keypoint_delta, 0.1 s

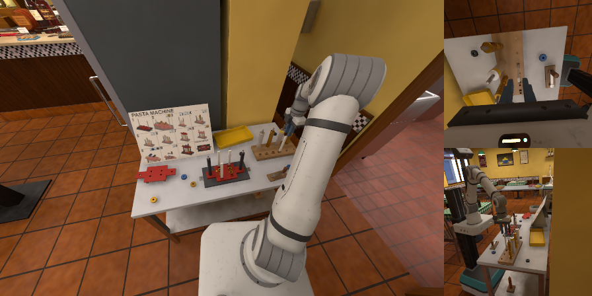R 353 535 586, -1 100 0, 21 0 -98, 19. Base. Camera 721, 0 75 66, 100 0 0

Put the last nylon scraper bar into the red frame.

R500530499500500500500501500 B500500500
